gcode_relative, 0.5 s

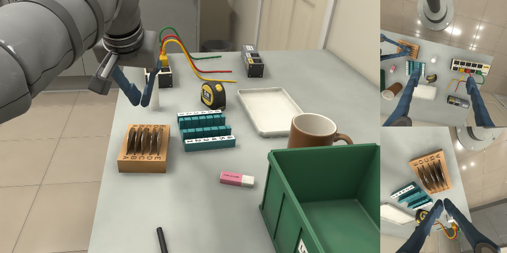R 522 -80 110, 18 42 -89, -89 46 3, 2. L 579 110 296, 0 0 -100, 18 98 0, 124. Camera 425 -655 412, 28 79 -54, 94 -33 1

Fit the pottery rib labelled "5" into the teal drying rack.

T1 G91 G1 X-1.2 Y4.2 Z-32.4 A0.7 B-1.4 C3.3 S5.6
